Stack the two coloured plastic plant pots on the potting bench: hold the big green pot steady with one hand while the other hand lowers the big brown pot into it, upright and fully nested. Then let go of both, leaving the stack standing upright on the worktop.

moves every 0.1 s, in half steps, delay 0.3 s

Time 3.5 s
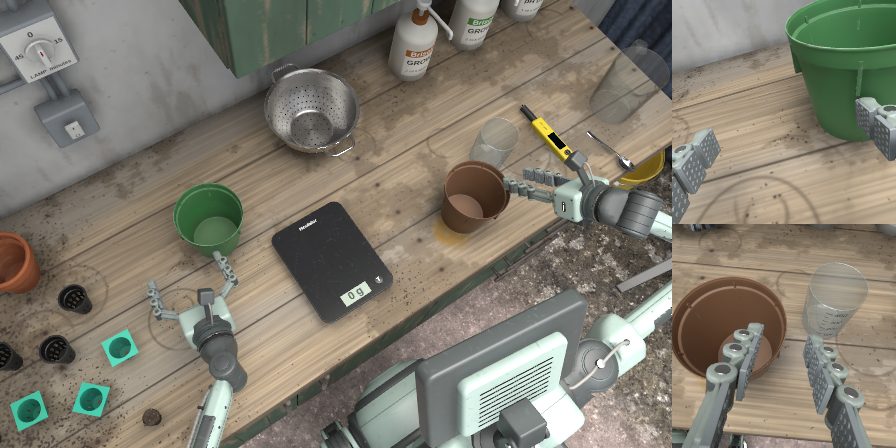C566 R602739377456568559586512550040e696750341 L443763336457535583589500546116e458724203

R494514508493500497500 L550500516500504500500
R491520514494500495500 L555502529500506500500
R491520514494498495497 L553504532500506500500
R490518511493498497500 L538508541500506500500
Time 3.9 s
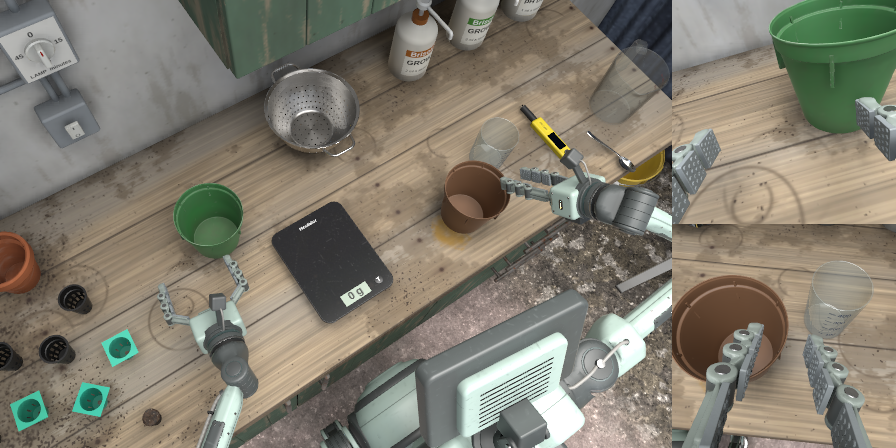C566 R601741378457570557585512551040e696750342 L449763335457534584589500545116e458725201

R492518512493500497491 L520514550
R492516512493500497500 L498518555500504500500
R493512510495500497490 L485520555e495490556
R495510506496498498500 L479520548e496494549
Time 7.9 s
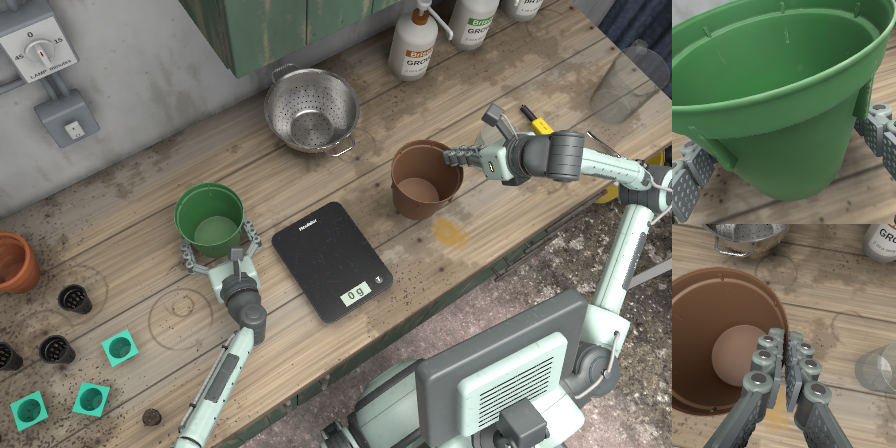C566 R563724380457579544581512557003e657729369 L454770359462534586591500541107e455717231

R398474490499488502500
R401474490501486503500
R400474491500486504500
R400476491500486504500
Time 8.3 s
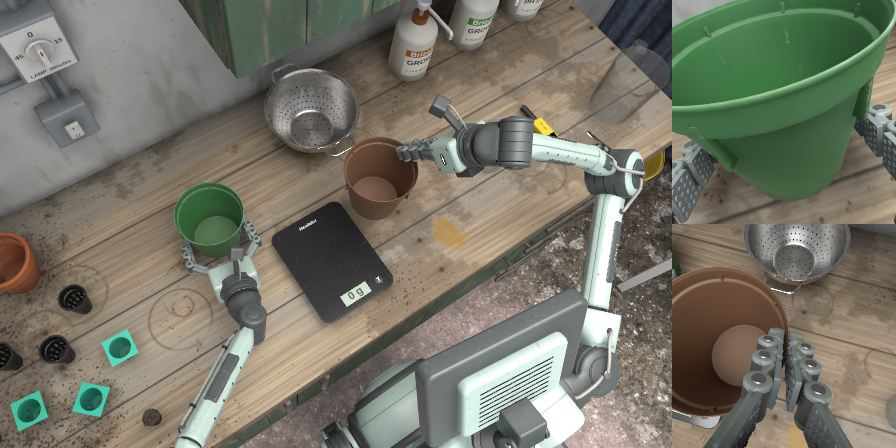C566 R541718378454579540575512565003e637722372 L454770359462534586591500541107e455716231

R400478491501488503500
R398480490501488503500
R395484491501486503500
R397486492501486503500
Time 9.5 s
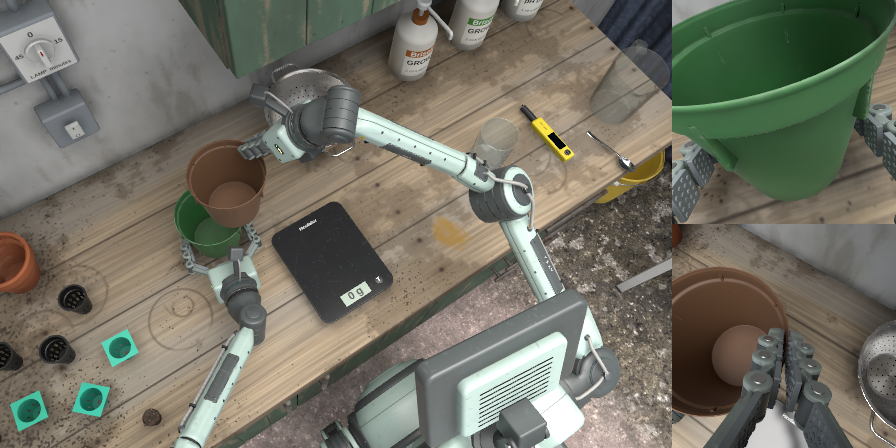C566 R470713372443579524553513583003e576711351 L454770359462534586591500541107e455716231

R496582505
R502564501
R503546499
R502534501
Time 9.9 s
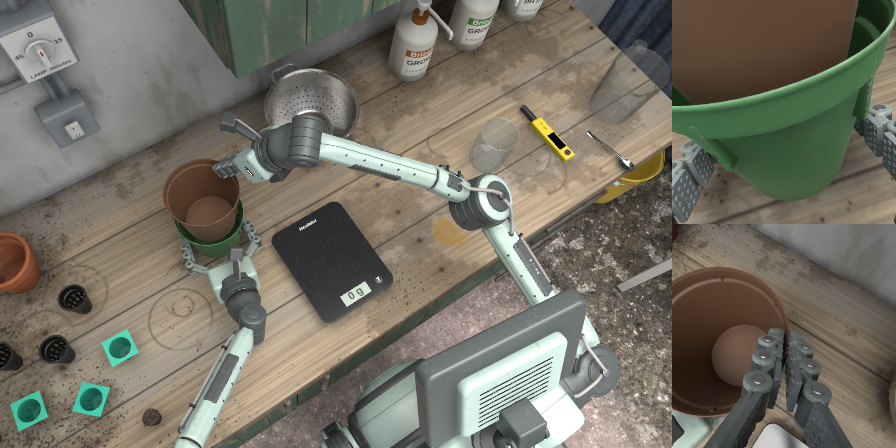C566 R463728371442578525553513584003e573718354 L454770359462534586591500541107e455717231

R500526500
R501522498
R500512500498500499500
R500504500
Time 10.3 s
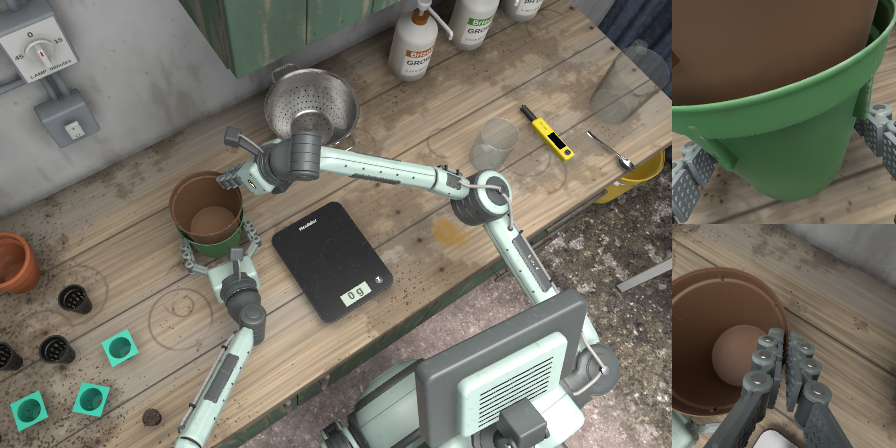C566 R463738372442578524553513584003e576725359 L454770359462534586591500541107e455717231

hold
hold
R500504500498500499524
hold
hold
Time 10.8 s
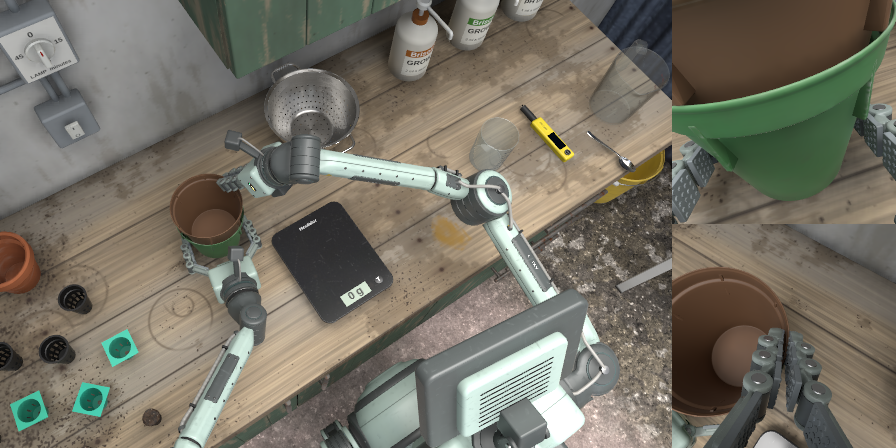C566 R463740371442578524553513584003e576726360 L454770359462534586591500541107e455717231

hold
hold
hold
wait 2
L500500500500500500510
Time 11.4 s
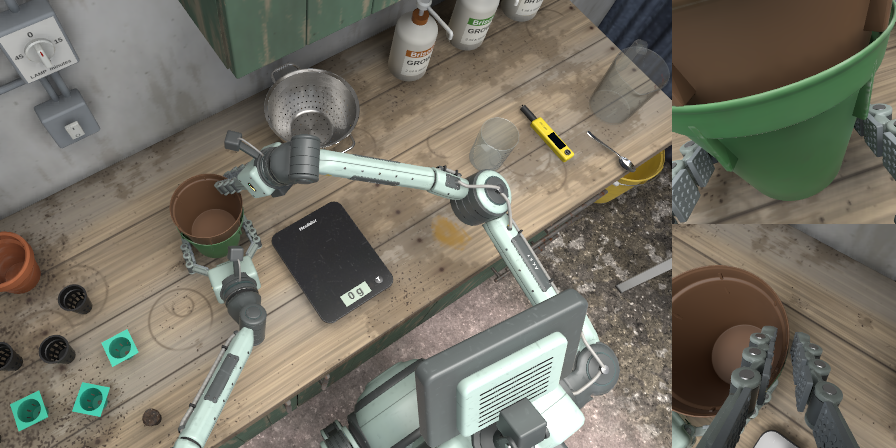C566 R463740371443578523553514584022e576726360 L454770359462534586591500541107e455717231

R505494498
R511486496
R519476494
R524468492 L501500498
R528460489 L506494487
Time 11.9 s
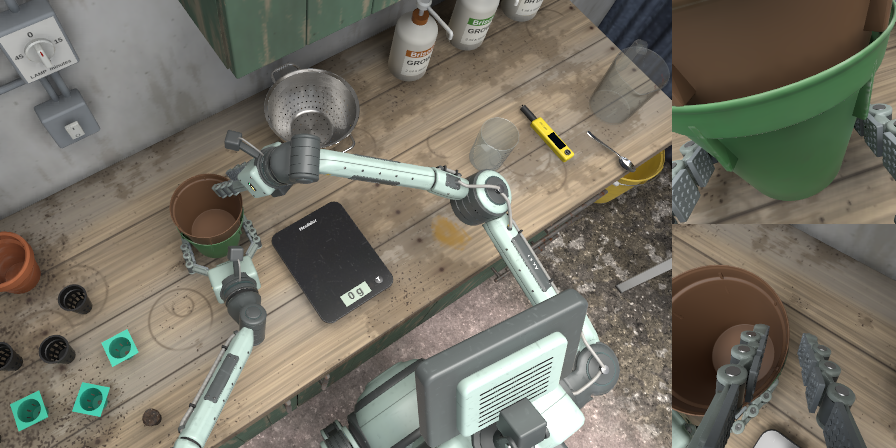C566 R463740371443579523553514584030e577726360 L454770359462534586591500541107e455717231

R531454486 L511488472
R536450486 L520482454
R536450484 L527474440
R534450485 L531464433e513494426
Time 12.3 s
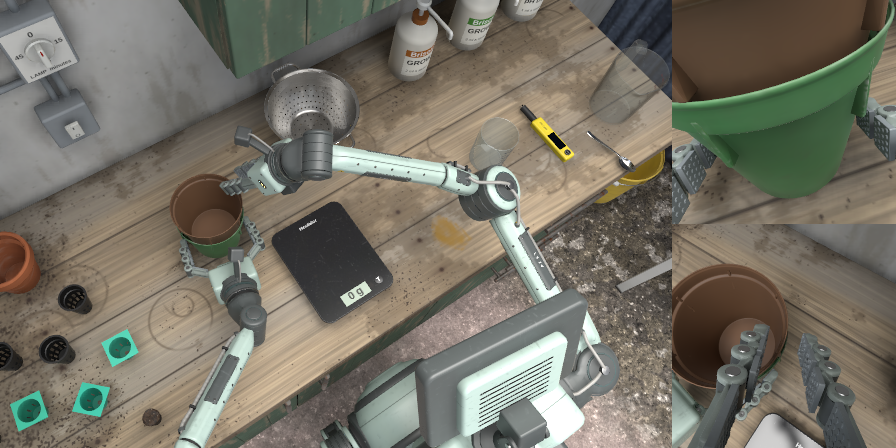C566 R468733369443578523553514584030e580723361 L455770358462534586591500541116e455716230

R531452486 L529456432e520494423
R528460489 L528444438e523494425
R521468493 L524434447
R516478494 L519434456
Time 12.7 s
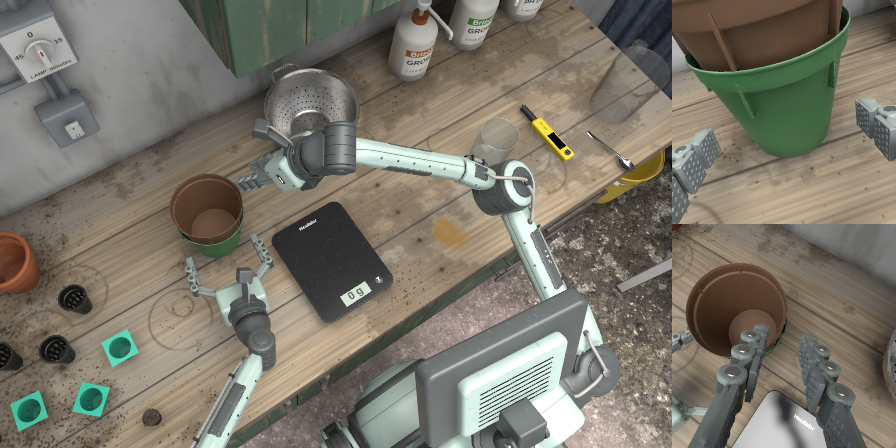C566 R476722366442578523553514584030e584717361 L460764345462534586591500541116e457716216

R509486495 L516440463
R504492497 L513454473
L508470484
L503486493
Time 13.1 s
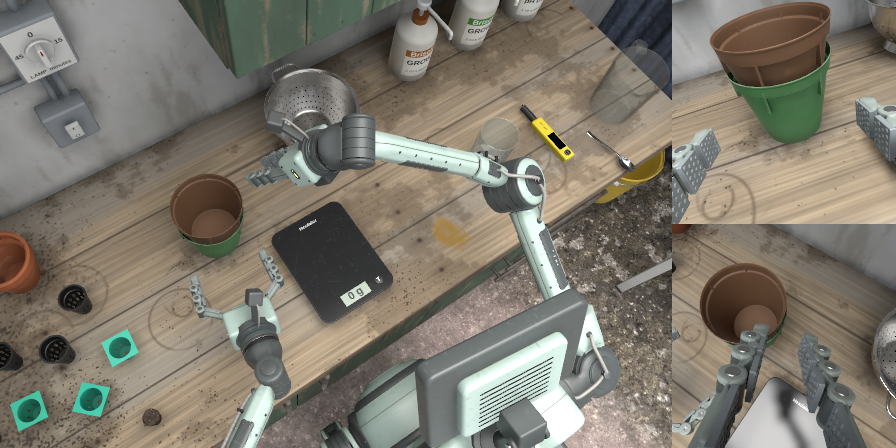C566 R481714364443578523553514584030e587713360 L466750333462534586591500540116e462716201

R499502502
hold
hold
hold
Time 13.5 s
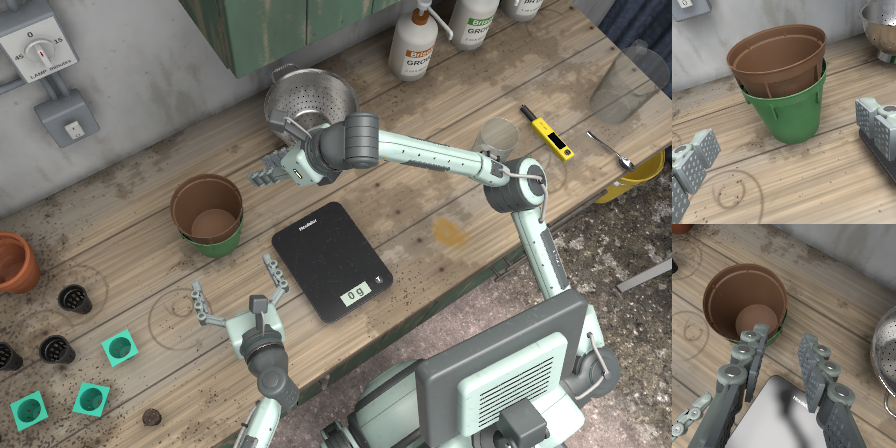C566 R482713364443579523553514584030e587713360 L468743329462534586591500541116e465715196

hold
hold
hold
hold
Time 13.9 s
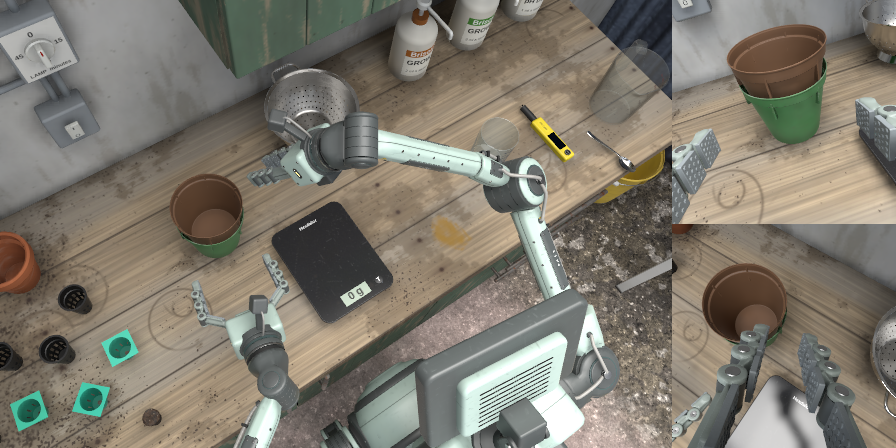C566 R482714364443579523553514584030e587713360 L468743329462534586591500541116e465715196

hold
hold
hold
hold
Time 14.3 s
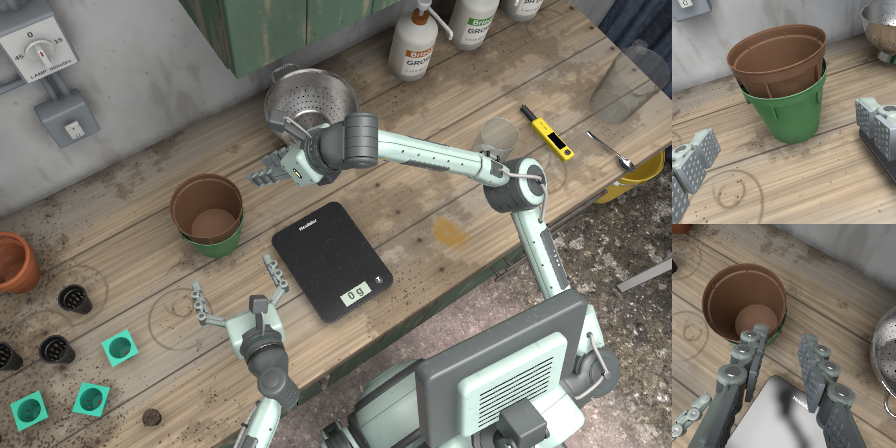C566 R482714364443579523553514584030e587713360 L468743329462534586591500541116e465715196

done
